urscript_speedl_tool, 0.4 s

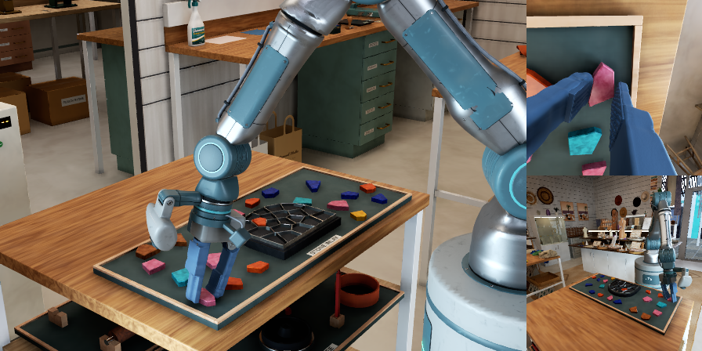R -121 606 1026, -21 97 -13, -81 -24 -54, 26. Base. Camera 1516, 0 35 93, 100 1 0

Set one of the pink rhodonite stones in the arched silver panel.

speedl(in_tool([-0.017, 0.001, -0.099, 0.00, 0.06, -0.30]), a=5)
rq_move(210)
set_base([0.000, 0.000, 0.000])
